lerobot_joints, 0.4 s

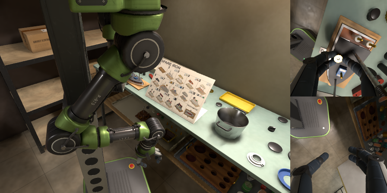R joints -3 -48 130 0 -104 1, 161 -217 2, 31 1 -95, 95 4 31, 49, tips 0 -34 146, 12 32 147, -12 32 147. L joints 68 -9 115 16 -69 156, 248 562 55, 0 -1 -100, 71 70 -1, 12, tips 0 17 145, 12 -14 145, -12 -12 146. Torso joints 677. Base. Camera -56 -688 775, 27 76 -59, 95 -30 4
{"right_j1.pos": -3.0, "right_j2.pos": -48.2, "right_j3.pos": 130.3, "right_j4.pos": 0.2, "right_j5.pos": -104.2, "right_j6.pos": 0.8, "right_grip.pos": 39, "right_thumb_x.pos": 0.0, "right_thumb_y.pos": -33.9, "right_thumb_z.pos": 145.8, "right_index_x.pos": 11.5, "right_index_y.pos": 32.4, "right_index_z.pos": 146.7, "right_middle_x.pos": -11.5, "right_middle_y.pos": 32.4, "right_middle_z.pos": 146.7, "left_j1.pos": 68.2, "left_j2.pos": -9.3, "left_j3.pos": 115.0, "left_j4.pos": 16.2, "left_j5.pos": -69.4, "left_j6.pos": 155.7, "left_grip.pos": 10, "left_thumb_x.pos": 0.0, "left_thumb_y.pos": 16.6, "left_thumb_z.pos": 144.7, "left_index_x.pos": 11.5, "left_index_y.pos": -13.7, "left_index_z.pos": 145.5, "left_middle_x.pos": -11.5, "left_middle_y.pos": -12.2, "left_middle_z.pos": 146.4, "t1.pos": 677.0, "forward.pos": 0.0, "left.pos": 0.0, "turn_left.pos": 0.0}

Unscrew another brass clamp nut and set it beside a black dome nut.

{"right_j1.pos": -3.1, "right_j2.pos": -48.2, "right_j3.pos": 130.3, "right_j4.pos": 0.2, "right_j5.pos": -104.2, "right_j6.pos": 0.9, "right_grip.pos": 39, "right_thumb_x.pos": 0.0, "right_thumb_y.pos": -34.2, "right_thumb_z.pos": 145.9, "right_index_x.pos": 11.5, "right_index_y.pos": 32.8, "right_index_z.pos": 146.7, "right_middle_x.pos": -11.5, "right_middle_y.pos": 32.8, "right_middle_z.pos": 146.7, "left_j1.pos": 71.5, "left_j2.pos": -7.3, "left_j3.pos": 113.0, "left_j4.pos": 29.0, "left_j5.pos": -78.2, "left_j6.pos": 133.2, "left_grip.pos": 14, "left_thumb_x.pos": 0.0, "left_thumb_y.pos": 19.2, "left_thumb_z.pos": 144.8, "left_index_x.pos": 11.5, "left_index_y.pos": -16.5, "left_index_z.pos": 145.7, "left_middle_x.pos": -11.5, "left_middle_y.pos": -14.8, "left_middle_z.pos": 146.5, "t1.pos": 677.0, "forward.pos": -0.1, "left.pos": 0.1, "turn_left.pos": 0.0}
